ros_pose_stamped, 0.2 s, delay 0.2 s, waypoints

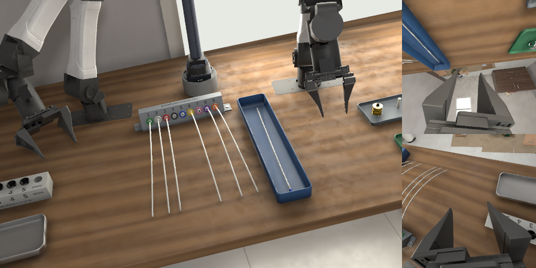R 317 -334 917, 62 38 -68, 56 -83 4, 75. L 338 277 917, 56 3 -83, 21 96 18, 46. Camera 1098 -3 1542, -77 -1 -64, 9 99 -12
right_pose: {position: {x: 0.3174, y: -0.3341, z: 0.9173}, orientation: {x: -0.875, y: -0.277, z: -0.385, w: 0.097}}
right_gripper: {position: 0.0750}
left_pose: {position: {x: 0.3377, y: 0.2768, z: 0.9169}, orientation: {x: 0.128, y: 0.948, z: 0.055, w: 0.287}}
left_gripper: {position: 0.0460}

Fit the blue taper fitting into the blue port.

left_pose: {position: {x: 0.3646, y: 0.2507, z: 0.9195}, orientation: {x: 0.083, y: 0.955, z: 0.047, w: 0.282}}
left_gripper: {position: 0.0370}
